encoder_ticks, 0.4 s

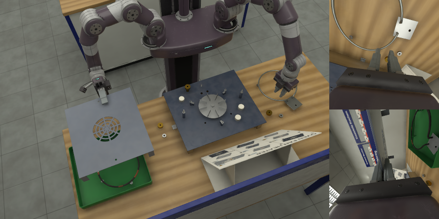R joints 76 35 44 94 -83 -92 -83, 358 -475 216, 99 12 6, 5 1 -100, 8. L joints 23 31 28 88 1 33 -92, 439 347 99, -1 -1 -100, 93 37 -1, 24. Torso joints 741. Base. Camera 1088 -286 1277, -51 5 -86, 22 97 -7
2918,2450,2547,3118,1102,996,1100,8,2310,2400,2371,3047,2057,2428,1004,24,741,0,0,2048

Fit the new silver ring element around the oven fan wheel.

2918,2459,2549,3111,1104,978,1093,0,2419,2493,2342,2949,2050,2455,1098,24,741,0,0,2048
